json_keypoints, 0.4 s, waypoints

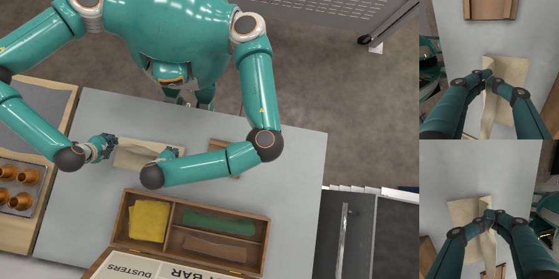R 407 -166 961, -32 0 -95, -95 0 32, 0, tips 0 -4 145, 12 -1 144, -12 4 147. L 411 62 958, -31 0 -95, 95 -1 -31, 0, tips 0 2 144, 12 -2 147, -12 -5 148. Base. Camera 462 205 1804, -16 -3 -99, -20 98 0
{"right": {"points": [445.5, -166.1, 1074.7, 416.4, -166.0, 957.8, 397.5, -165.9, 964.3], "thumb": [0.0, -4.1, 144.7], "index": [11.5, -0.9, 144.1], "middle": [-11.5, 3.7, 147.5]}, "left": {"points": [448.2, 61.4, 1072.3, 420.3, 61.9, 955.1, 401.3, 62.0, 961.3], "thumb": [0.0, 1.7, 144.1], "index": [11.5, -2.4, 147.1], "middle": [-11.5, -5.2, 147.8]}, "base": [0.0, 0.0, 0.000]}

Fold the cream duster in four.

{"right": {"points": [400.2, -166.4, 1096.8, 382.9, -166.0, 977.6, 363.5, -166.0, 982.1], "thumb": [0.0, 20.2, 129.3], "index": [11.5, -14.9, 136.6], "middle": [-11.5, -18.9, 135.0]}, "left": {"points": [401.2, 61.0, 1095.3, 386.5, 61.3, 975.8, 366.9, 61.4, 979.8], "thumb": [0.0, -22.1, 128.7], "index": [11.5, 17.9, 134.7], "middle": [-11.5, 18.0, 135.0]}, "base": [0.1, 0.0, 0.000]}
